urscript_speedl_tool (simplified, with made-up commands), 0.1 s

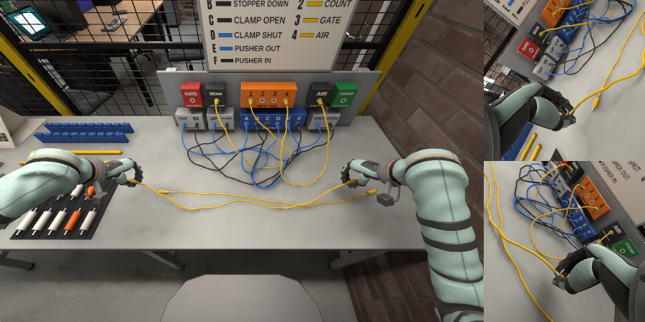R 317 455 280, 5 100 3, -39 0 92, 6, tips 13 29 104, 20 47 105, 5 49 105. L -317 455 282, -5 100 2, -36 0 -93, 6, tips 13 -30 105, 20 -48 105, 6 -50 106. Base. Head 0 45. Camera 552, 0 78 62, 100 0 0

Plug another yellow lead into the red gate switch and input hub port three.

right: speedl(in_tool([0.006, -0.016, -0.006, 0.00, 0.00, 0.00]), a=5)
right: rq_move(255)
right: set_thumb([0.000, 0.000, 0.000])
right: set_index([0.000, 0.000, 0.000])
right: set_middle([0.000, 0.000, 0.000])
left: speedl(in_tool([0.007, 0.018, -0.007, 0.00, 0.00, 0.00]), a=5)
left: rq_move(255)
left: set_thumb([0.000, 0.000, 0.000])
left: set_index([0.000, 0.000, 0.000])
left: set_middle([0.000, 0.000, 0.000])
set_base([0.064, 0.000, 0.00])
set_head([0.00, 0.00])
